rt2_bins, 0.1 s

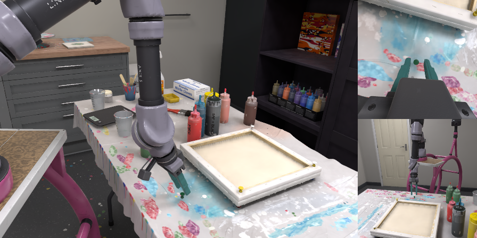R 648 185 50, 34 25 -91, 59 -81 0, 30. Camera 595 -552 597, 5 91 -40, 100 -4 3

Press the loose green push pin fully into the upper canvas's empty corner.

0 128 128 128 128 128 128 160
